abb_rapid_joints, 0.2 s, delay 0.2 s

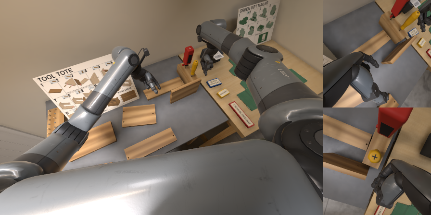R joints 64 39 -65 37 85 -98 8, 574 -353 157, -85 2 -52, 52 1 -85, 0, tips 23 44 80, 24 47 124, 6 44 75, -13 40 67. L joints 33 18 -34 96 61 -93 64, 486 -45 183, -69 -46 -56, -69 17 71, 48, tips 17 -2 122, 28 -90 124, 6 -43 75, -13 -40 67. Torso joints 843. Base. Head -9 62. Camera 114 -12 698, 46 -7 -89, -16 -99 0
T_ROB_R: MoveAbsJ [64.3,38.9,-64.9,36.5,85.3,-97.6,8.5], vmax, fine, tool0;
T_ROB_R: g_MoveTo 0.0;
T_ROB_R: Set_thumb [23.4,43.8,80.5];
T_ROB_R: Set_index [23.5,47.4,123.9];
T_ROB_R: Set_middle [5.6,43.7,74.7];
T_ROB_R: Set_ring [-13.1,40.2,66.6];
T_ROB_L: MoveAbsJ [33.3,18.1,-34.1,96.1,60.8,-93.3,64.3], vmax, fine, tool0;
T_ROB_L: g_MoveTo 48.3;
T_ROB_L: Set_thumb [17.3,-2.1,122.3];
T_ROB_L: Set_index [27.6,-90.3,124.0];
T_ROB_L: Set_middle [5.6,-43.5,75.4];
T_ROB_L: Set_ring [-13.1,-40.4,66.9];
Set_torso [843.2];
Set_base [0.0,0.0,0.0];
Set_head [-9.1,62.4];

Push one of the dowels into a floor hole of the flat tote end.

T_ROB_R: MoveAbsJ [64.2,39.2,-64.8,37.0,85.4,-97.7,8.6], vmax, fine, tool0;
T_ROB_R: Set_thumb [24.3,43.6,80.0];
T_ROB_R: Set_index [23.8,47.3,124.0];
T_ROB_R: Set_middle [5.6,43.7,74.6];
T_ROB_R: Set_ring [-12.9,40.2,66.5];
T_ROB_L: MoveAbsJ [23.8,30.1,-30.3,107.2,60.4,-91.2,49.4], vmax, fine, tool0;
T_ROB_L: g_MoveTo 20.9;
T_ROB_L: Set_thumb [17.4,-21.7,107.5];
T_ROB_L: Set_index [26.0,-71.4,109.0];
T_ROB_L: Set_middle [5.6,-43.5,75.3];
T_ROB_L: Set_ring [-13.0,-40.7,66.6];
Set_base [-0.1,0.0,0.0];
